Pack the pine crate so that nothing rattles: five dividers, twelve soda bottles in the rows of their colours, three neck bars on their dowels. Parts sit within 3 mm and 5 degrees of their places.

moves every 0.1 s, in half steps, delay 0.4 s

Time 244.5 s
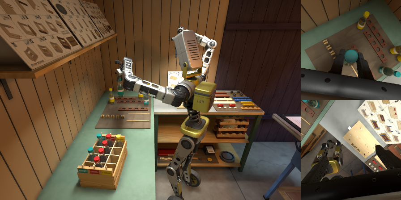C527 R565584636500600500554500584110e628557614 L431621573458583537566500575028e469592482

L432498416500480500500
L436498419500482500500e505500468
L440498427500482500500
L452496443501484502500
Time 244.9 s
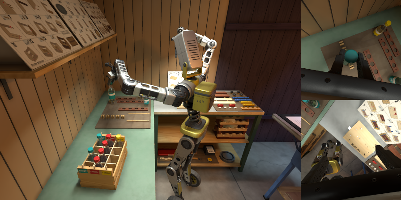C527 R565584636500600500554500584110e628557614 L415622554453583530554500584028e469594472

L468498458499490502500
L485498479500496500500
L495498495500498500500
hold
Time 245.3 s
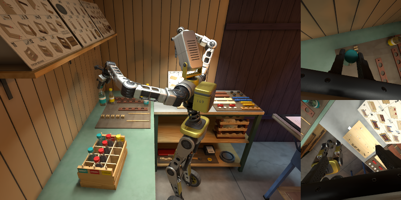C527 R565583636500600500554500584110e628557614 L400622536448583523540500592028e470595467

hold
hold
hold
L504496501
